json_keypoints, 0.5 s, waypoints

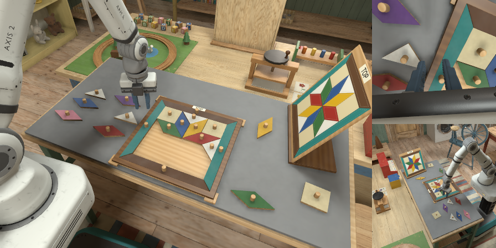R 492 -95 78, 0 -1 -100, 34 -94 1, 27. Camera -98 -437 680, 66 21 -72, 30 -95 1
{"arm": {"points": [491.3, -94.5, 198.1, 483.8, -73.2, 78.0, 499.7, -117.6, 78.3]}}

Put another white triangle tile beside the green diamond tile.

{"arm": {"points": [544.8, 95.6, 197.6, 530.7, 115.1, 77.7, 558.5, 76.9, 77.5]}}
